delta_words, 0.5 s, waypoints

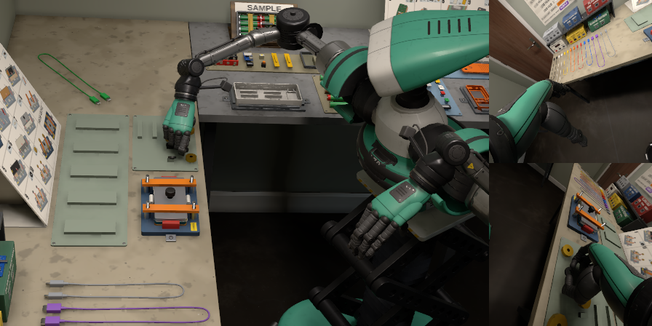R -43 1248 1789, -1 100 -1, -15 -1 -99, 7, tips 18 31 107, 18 62 108, 6 43 66, -10 41 59, -21 40 53. L 353 989 1181, -1 100 1, 88 0 47, 96, tips 15 12 123, 21 -106 124, 4 -106 125, -13 -107 122, -28 -104 102. Base. Camera 1247, 6 58 81, 100 -10 0

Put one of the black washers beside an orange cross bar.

R right 4 up 71 near 36 close 7t501505498i500496499m500501498r499501499l500501499 L right 0 B500500500
